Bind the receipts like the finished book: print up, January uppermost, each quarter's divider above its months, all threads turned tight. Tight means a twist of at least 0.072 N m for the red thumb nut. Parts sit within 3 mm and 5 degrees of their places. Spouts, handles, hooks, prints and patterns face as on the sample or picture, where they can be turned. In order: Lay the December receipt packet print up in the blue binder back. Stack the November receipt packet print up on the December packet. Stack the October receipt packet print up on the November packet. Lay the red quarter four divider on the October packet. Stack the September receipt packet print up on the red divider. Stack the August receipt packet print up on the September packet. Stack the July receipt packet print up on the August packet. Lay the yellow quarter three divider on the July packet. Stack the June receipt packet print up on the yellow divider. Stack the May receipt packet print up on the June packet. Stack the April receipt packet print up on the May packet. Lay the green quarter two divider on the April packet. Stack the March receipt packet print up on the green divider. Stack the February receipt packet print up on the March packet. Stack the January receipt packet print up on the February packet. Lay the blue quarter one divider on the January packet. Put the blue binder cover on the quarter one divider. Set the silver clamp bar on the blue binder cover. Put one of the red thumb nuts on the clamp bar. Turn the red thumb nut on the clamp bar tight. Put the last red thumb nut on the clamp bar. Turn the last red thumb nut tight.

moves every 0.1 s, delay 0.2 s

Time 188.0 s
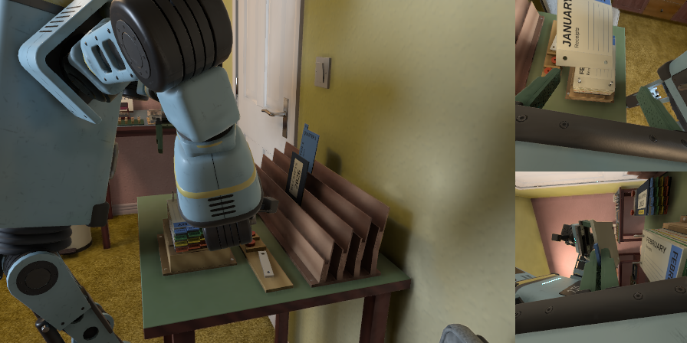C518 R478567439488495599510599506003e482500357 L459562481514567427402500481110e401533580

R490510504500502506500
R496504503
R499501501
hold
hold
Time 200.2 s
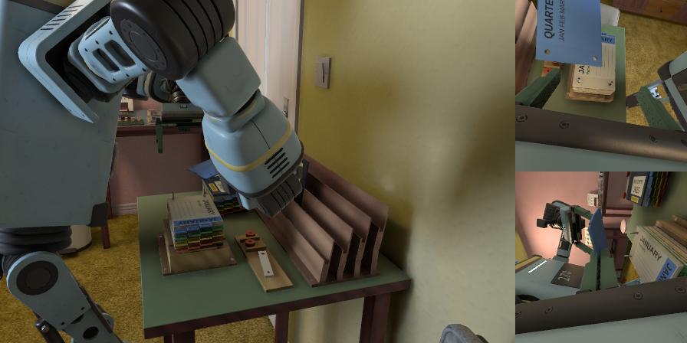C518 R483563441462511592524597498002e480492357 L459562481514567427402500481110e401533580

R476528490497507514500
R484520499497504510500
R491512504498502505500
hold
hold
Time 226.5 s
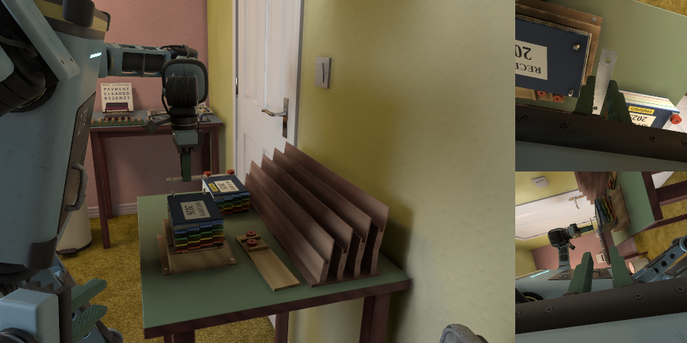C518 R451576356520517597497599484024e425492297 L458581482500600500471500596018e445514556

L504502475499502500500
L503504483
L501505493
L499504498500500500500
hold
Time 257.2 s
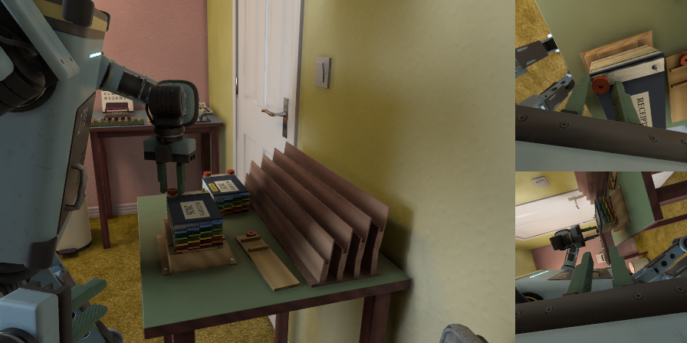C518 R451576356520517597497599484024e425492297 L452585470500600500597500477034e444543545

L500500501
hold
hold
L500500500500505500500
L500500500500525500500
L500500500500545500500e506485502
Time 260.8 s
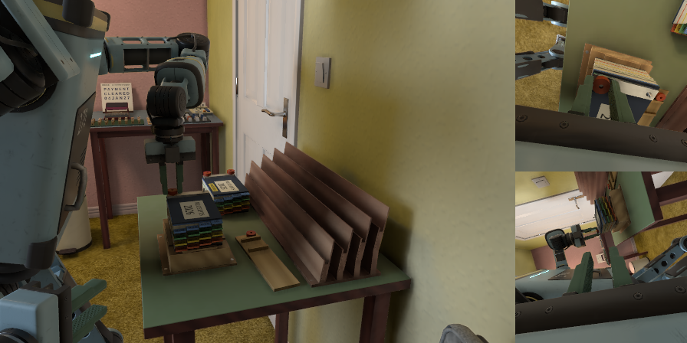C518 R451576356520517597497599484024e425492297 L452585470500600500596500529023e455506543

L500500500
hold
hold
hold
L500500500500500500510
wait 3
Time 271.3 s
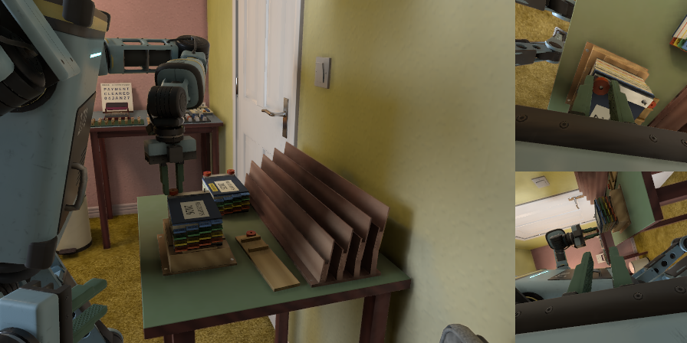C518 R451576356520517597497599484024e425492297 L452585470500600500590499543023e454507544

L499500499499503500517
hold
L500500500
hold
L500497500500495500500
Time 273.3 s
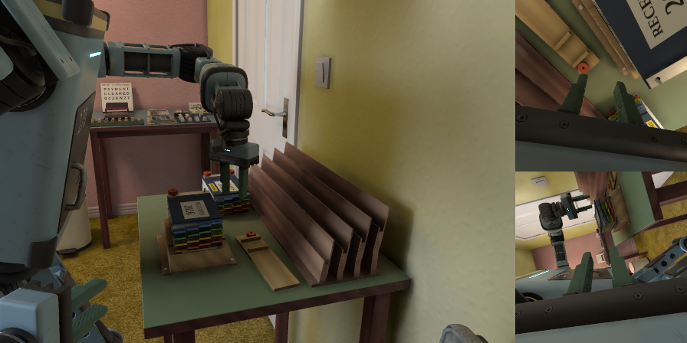C518 R451576356520517597497599484024e425492297 L491590470499600500408499538039e458515537

L516534500500456499500
L511527500500466499500
L507516500500479499500
L502507500
hold
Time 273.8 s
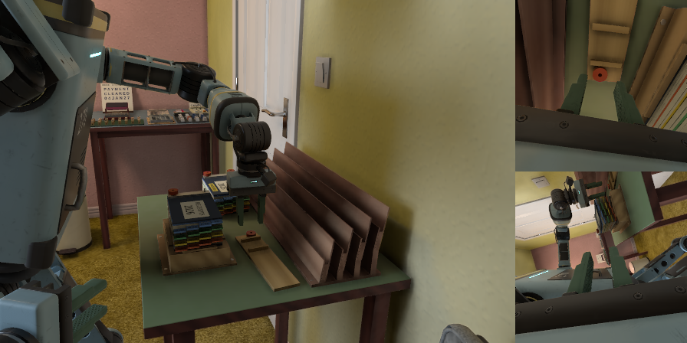C518 R451576356520517597497599484024e425492297 L499607470499600500405499468039e459526531

L500500500500500500500
hold
L500500500
L500503500
L500507500
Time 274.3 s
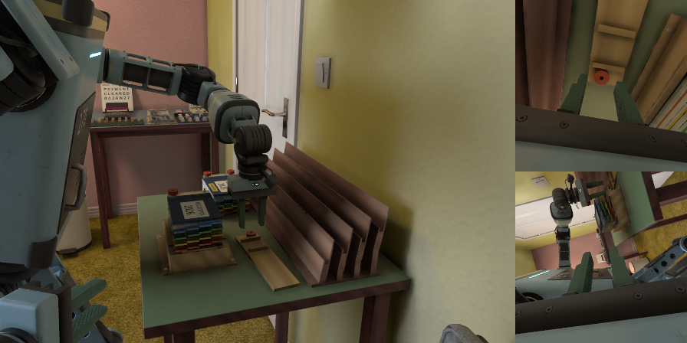C518 R451576356520517597497599484024e425492297 L499607470500600500406500467039e459526531

L500510500499500499500
L500512500
L500512500
L500510499
L500506500
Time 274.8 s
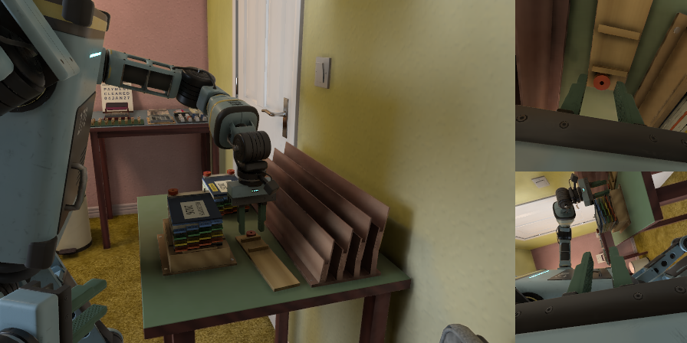C518 R451576356520517597497599484024e425492297 L499612470500600499406500467039e458530530

L500502500
hold
hold
L500500500500500500480
hold
hold
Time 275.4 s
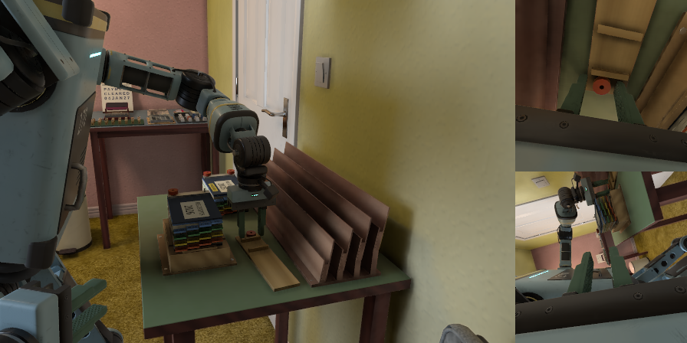C518 R451576356520517597497599484024e425492297 L499614470500600499406500467037e458530530

hold
L500495500
L500488500500500500495
L497477500
L491466502500501500500
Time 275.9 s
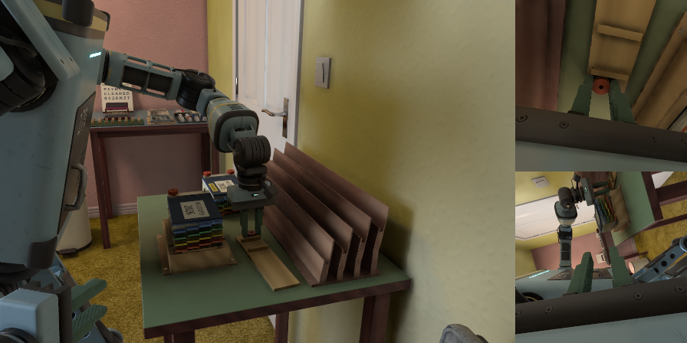C518 R451576356520517597497599484024e425492297 L499612470501600499406500467024e458529530

L486458503
L482457503501501501500
L477459503501501501500e496473515
L471464505500501501500
L465470507500501501500
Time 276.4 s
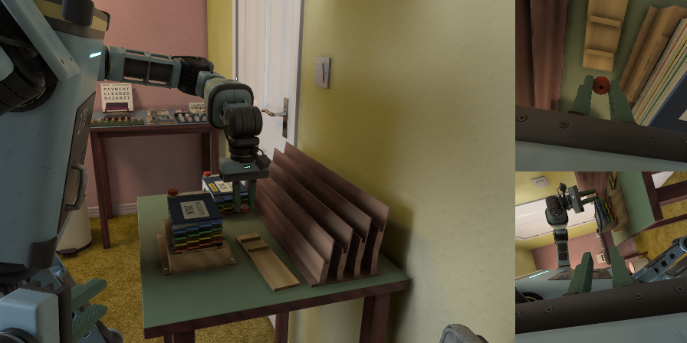C518 R451576356520517597497599484024e425492297 L492592471501600500405501469024e457516539

L460476507500501501500
L462482506
L470489505500501501500
L481494503
hold
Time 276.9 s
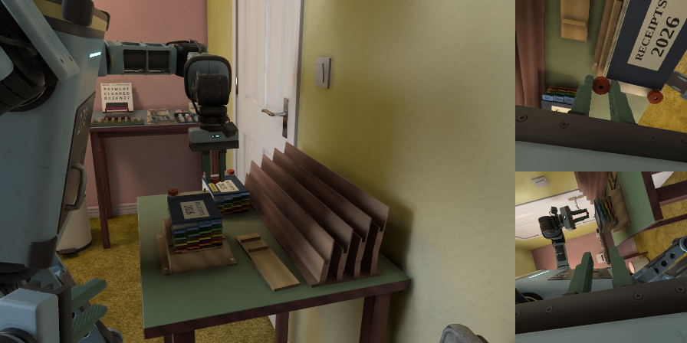C518 R451576356520517597497599484024e425492297 L473578475501600500405501470024e451509548

L499500500
hold
hold
L501506501
L501512501
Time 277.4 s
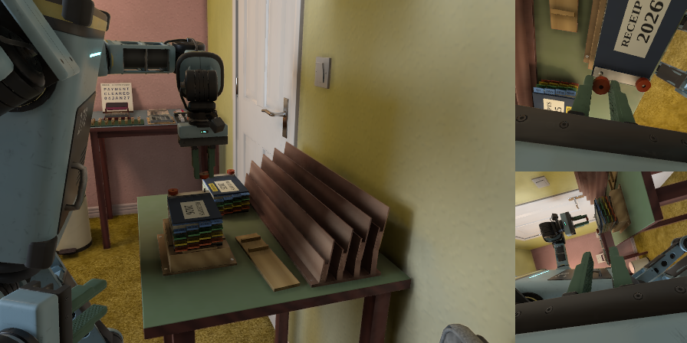C518 R451576356520517597497599484024e425492297 L470577475500600500404500471024e451509549

L500513501
L500511500
L500507499
L500504499
hold
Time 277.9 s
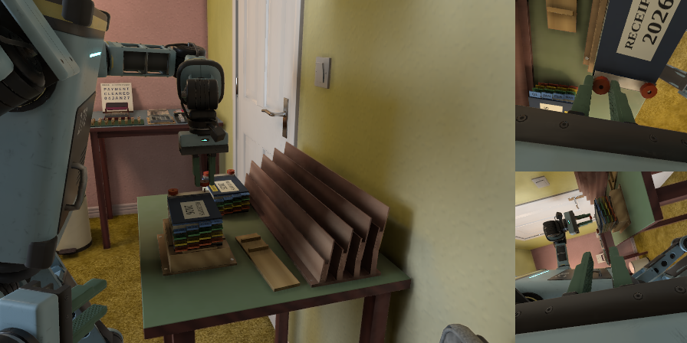C518 R451576356520517597497599484024e425492297 L470583475500600500404500471024e451513549

hold
hold
L500501500500491500500
L500501500500476500500
L500501501500465500500
L500502500500462500500
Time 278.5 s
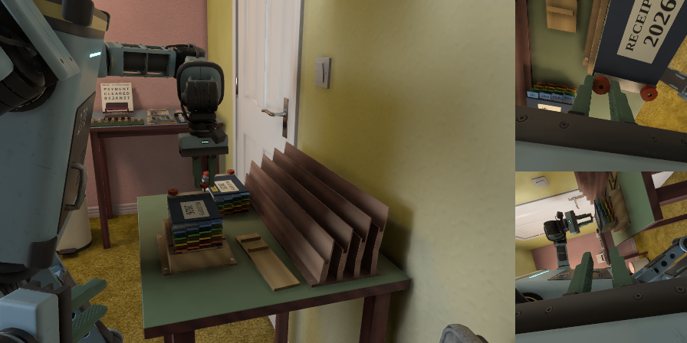C518 R451576356520517597497599484024e425492297 L470583475500600500408500461024e451514549

L500502500500462500500
L500502500500461500500
L500501500500461500500
L500502500500462500500
L500502500500462500500
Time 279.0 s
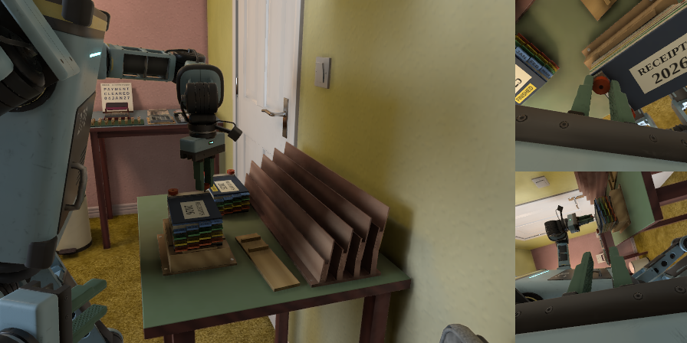C518 R451576356520517597497599484024e425492297 L470584475500600500458500409024e450518549

L500502500500462500500
L500502500500461500500
L500502500500461500500
L500502500499461500500
L500502499499461500500
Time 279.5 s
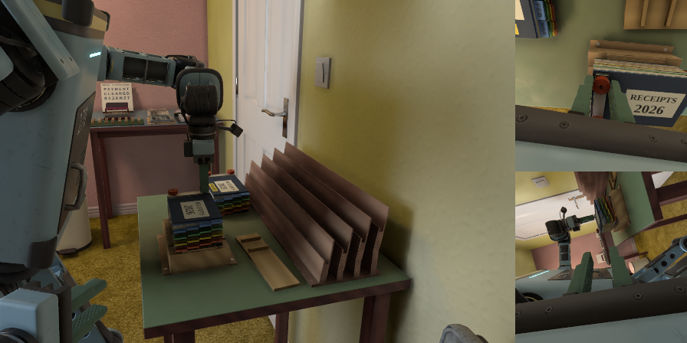C518 R451576356520517597497599484024e425492297 L470585475501600500529500404024e449522549

L500502499499461500500
L501502499499460500500
L501501499499460501500
L501501499499463500500
L501501499500477500500
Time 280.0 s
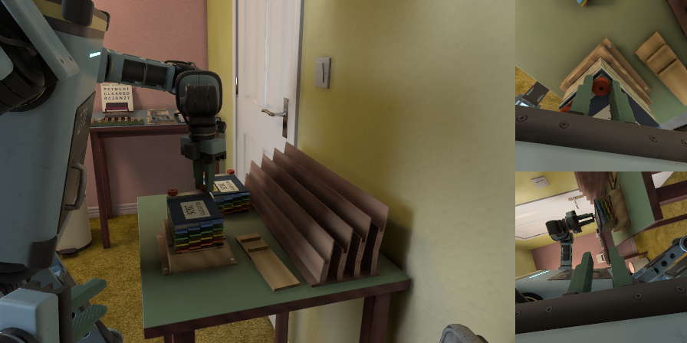C518 R451576356520517597497599484024e425492297 L470585476500600500586500448024e448527550

L501501499500492500500
hold
L501501499
L501501499500502500500
L501501499500516500500
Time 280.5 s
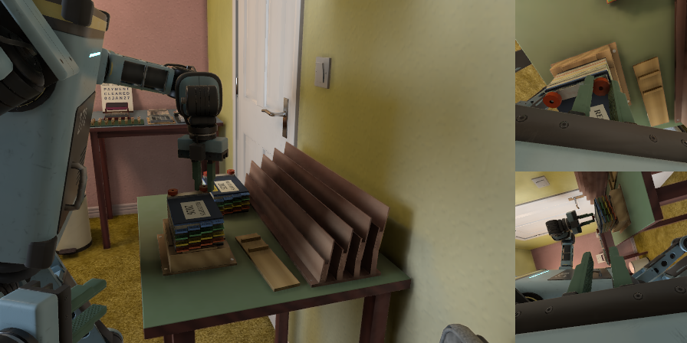C518 R451576356520517597497599484024e425492297 L470585476500600500597500474022e448529549

L501501499500531499500
L501501499500538499500
L500501499500540500500
L500501499500541500500
L500501500500540499500
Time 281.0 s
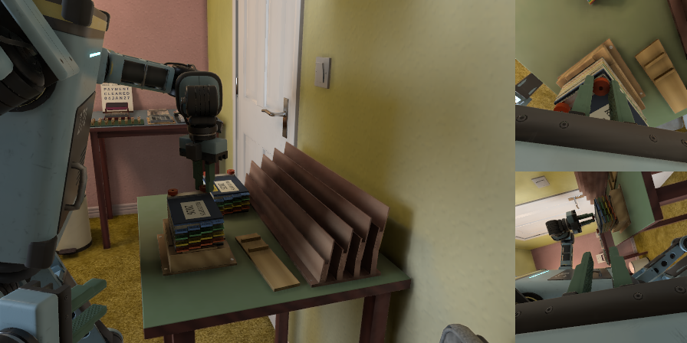C518 R451576356520517597497599484024e425492297 L470585475500600500576500434022e448526549

L500501500500539499500
L500502500500539500500
L500502500500540500500
L500501500500539499500
L499501500500539499500
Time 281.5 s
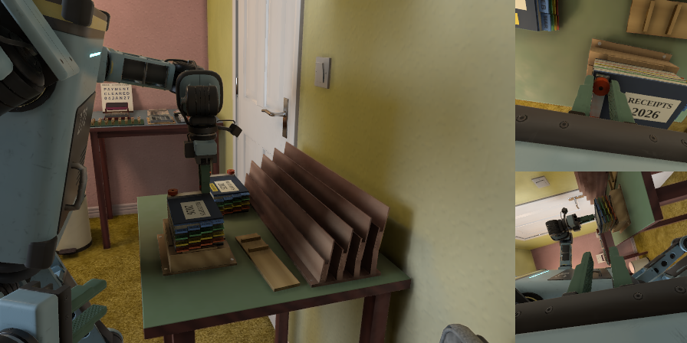C518 R451576356520517597497599484024e425492297 L470585475500600500511500401022e449524549

L499501501500539500500
L500502501500539500500
L500502501500539500500
L500501501501538500500
L500501501501538499500
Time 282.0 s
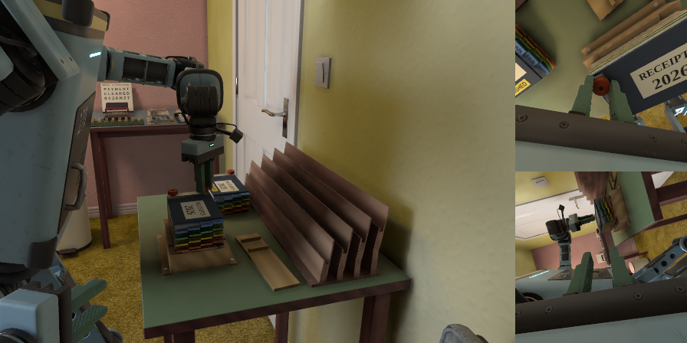C518 R451576356520517597497599484024e425492297 L470586475500600499440500420022e449521549

L500502501500539499500
L500502501500539500500
L500501501501538500500
L500501501501539499500
L501502502500539499500
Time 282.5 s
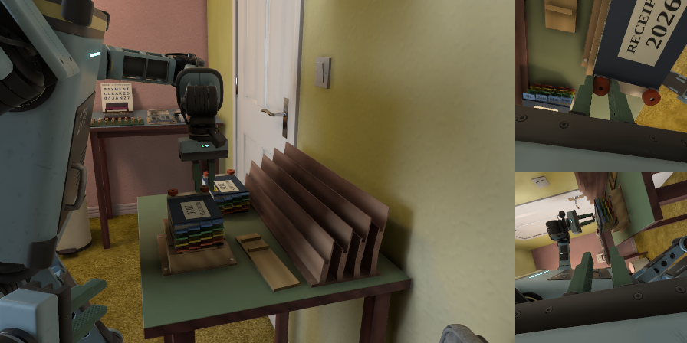C518 R451576356520517597497599484024e425492297 L470586475500600499402500481022e450519549

L501502502500538500500
L501501501501538499500
L501501501501539499500
L501501501501539499500
L501501501500538499500
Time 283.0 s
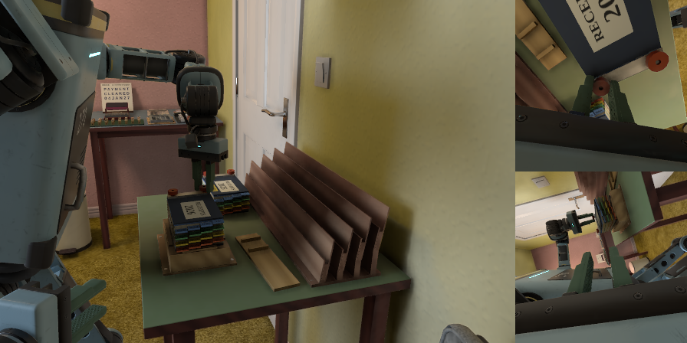C518 R451576356520517597497599484024e425492297 L470586475500600499415500553022e450517549

L501501501500539499500
L502501501500539499500
L502501501500539499500
L502501501500538499500
L501501500500538499500
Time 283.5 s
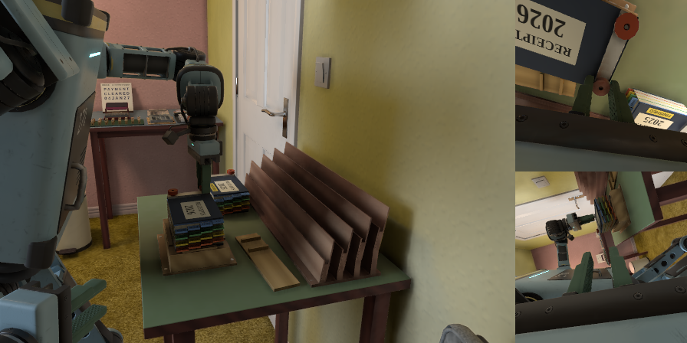C518 R451576356520517597497599484024e425492297 L470586475500600499473500596022e451514549

L501502500500539499500
L501501500500539499500
L501501500500538499500
L501501500500539499500
L501501499500539499500
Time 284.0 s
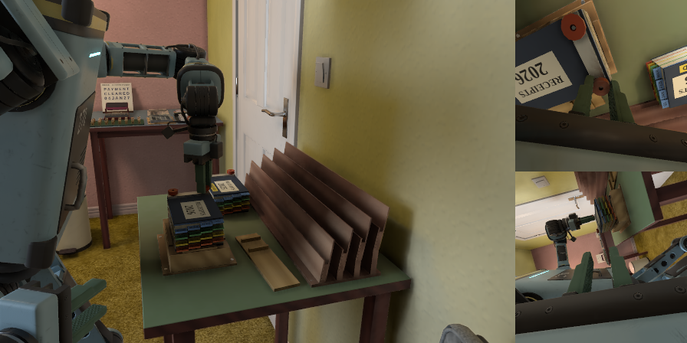C518 R451576356520517597497599484024e425492297 L470586476500600500545500590022e451512548

L501501499500539499500
L501501499500534500500
L501501499500519500500
hold
hold
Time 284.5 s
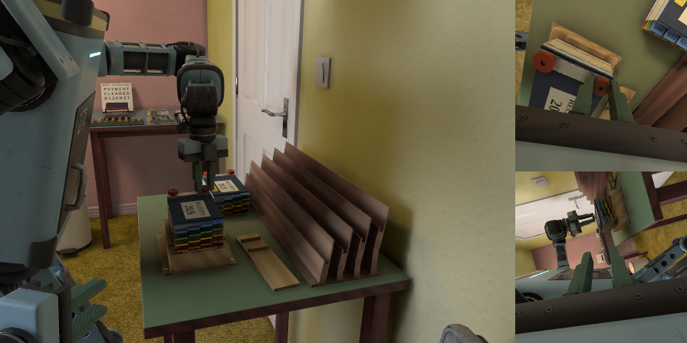C518 R451576356520517597497599484024e425492297 L470586476500600500591500542022e452511548

L500500500500500500511
hold
hold
hold
L500500500500499500500
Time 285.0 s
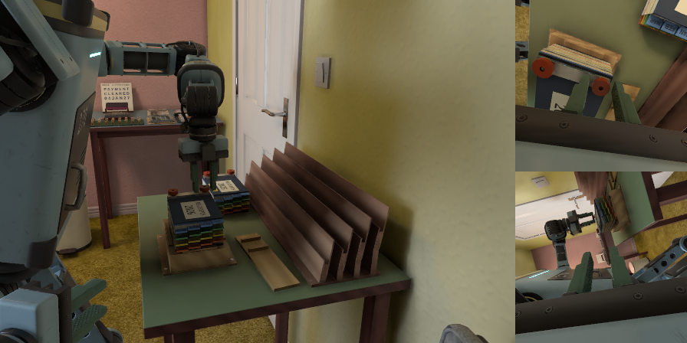C518 R451576356520517597497599484024e425492297 L470586476500600500592500540033e452511548

L500500499499483500500
L500500499499461500500
L500500500500450500500
L500500500500447500500
L500500500500446500500
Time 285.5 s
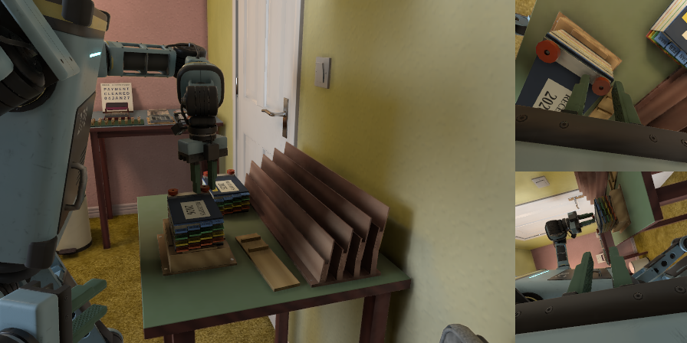C518 R451576356520517597497599484024e425492297 L470586475500600500562500578033e451513548

L501500500500446500500e499505501
L500500500500446500500
L500500499499446500500
L500500500499445500500
L500500501500446501500
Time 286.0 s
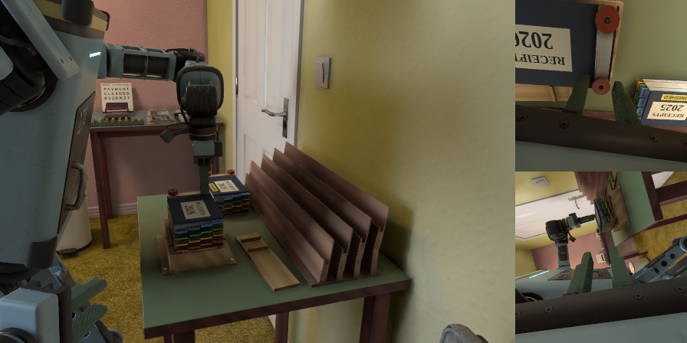C518 R451576356520517597497599484024e425492297 L470586475501600500465500594033e450517549

L500500500500446501500e499505500
L500500500500446500500
L500500500500446500500
L500501500499445500500
L500500500499446500500
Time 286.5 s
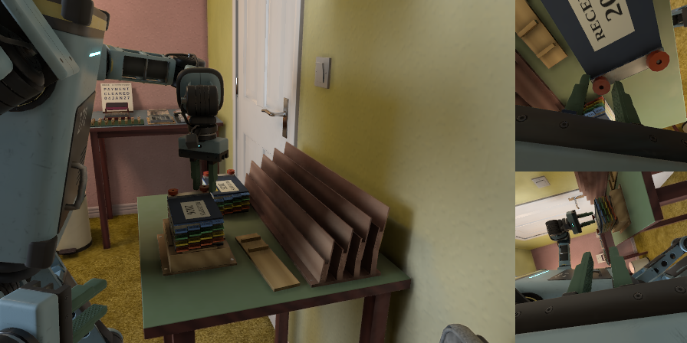C518 R451576356520517597497599484024e425492297 L470585475500600500402500518033e449521549

L500500500500447500500
L500500500500447500500e500506499
L500500499500446500500
L500500500500446500500
L500500500499446500500
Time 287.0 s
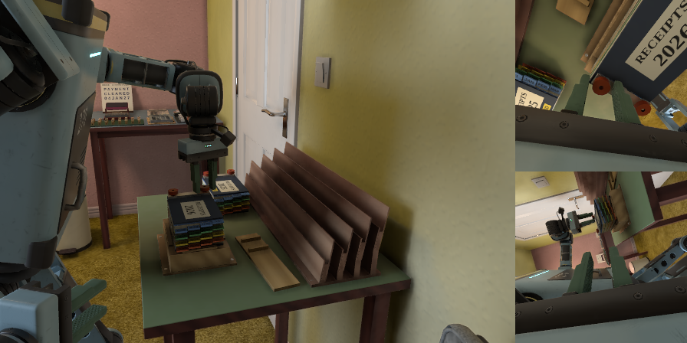C518 R451576356520517597497599484024e425492297 L470586475500600500433500425033e448526549

L500500500499446500500
L500500500500446501500
L500500500500446501500e498507498
L500501500500446500500
L500500500500446500500
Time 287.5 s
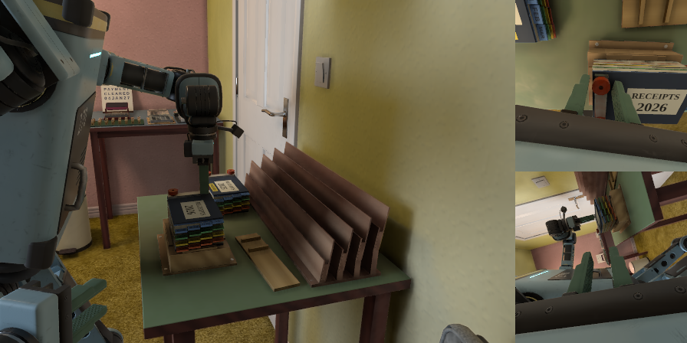C518 R451576356520517597497599484024e425492297 L470585475500600500530500405033e447532549

L500501499499446500500
L500500500500446500500
L500500500500447501500e498509498
L500500500500463500500
L500500500500485500500
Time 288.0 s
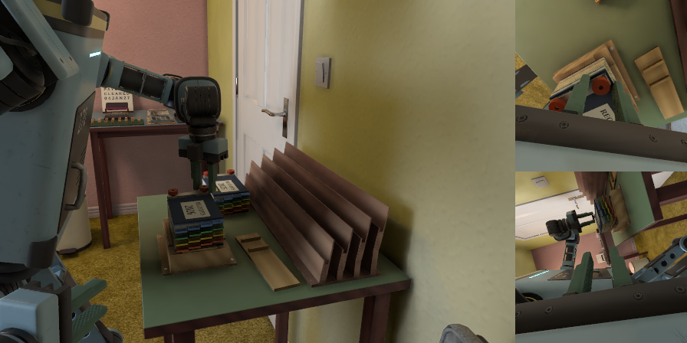C518 R451576356520517597497599484024e425492297 L470586475500600500597500476033e445538548

hold
hold
L500500500500500500486
hold
L499500501
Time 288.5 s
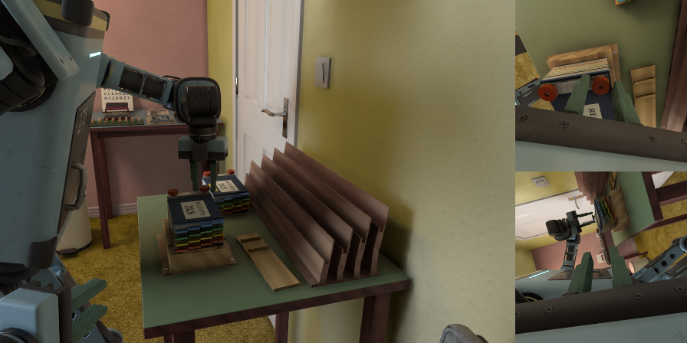C518 R451576356520517597497599484024e425492297 L470586475500600500599500490031e445538548

hold
L500500501500507500500
L500500500500527500495
L500500500500545500500
L500500500500553500500
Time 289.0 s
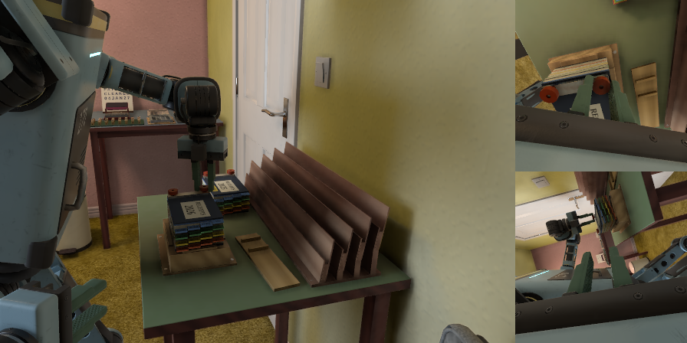C518 R451576356520517597497599484024e425492297 L470586475500600500596499472024e445537548

L500500500501554500500
L500500500501553499500e504487502
L501500500500553499500
L500500500500554500500
L500500500501554499500
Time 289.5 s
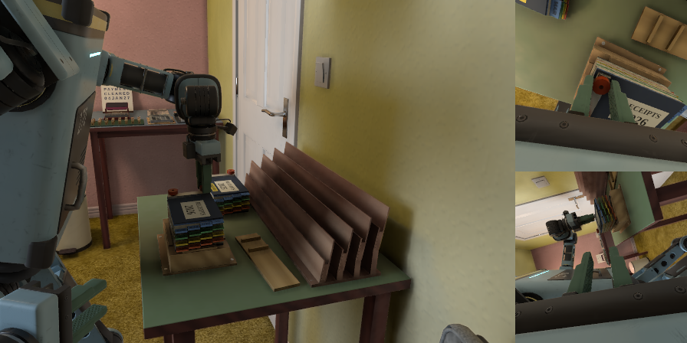C518 R451576356520517597497599484024e425492297 L470586475500600500527500404024e447531549

L500500500500554499500
L500500500500554500500e503488501
L500500500501553500500
L500500500501554499500
L500501500500553499500
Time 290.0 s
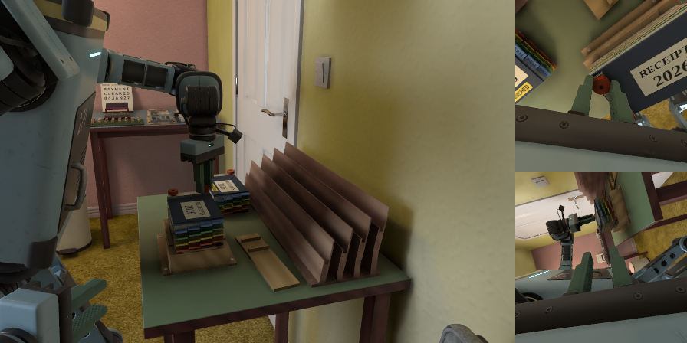C518 R451576356520517597497599484024e425492297 L470586476500600500432500427024e448526550

L500501500500553500500
L500501500501554499500e503489499
L500501500500554499500
L500501500500553500500
L500501500501553499500
